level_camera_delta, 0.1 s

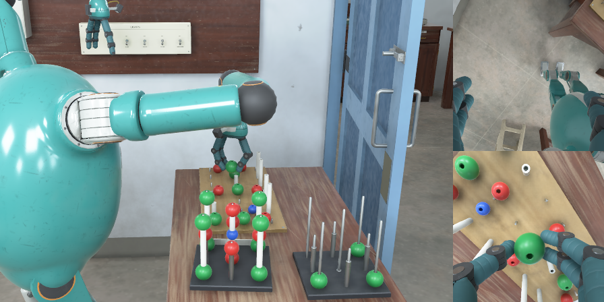R 19 546 1394, 0 100 1, -86 0 51, 28, tips 0 -23 145, 12 22 146, -12 22 146. L -397 268 1716, 0 100 0, 61 0 -79, 126, tips 0 75 145, 12 -74 147, -12 -74 147. Base. Camera 657, 0 34 94, 100 -1 0

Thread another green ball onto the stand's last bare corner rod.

R525480455499500500485t500508498i500495498m500492498 L500500500500500500500 B500500500
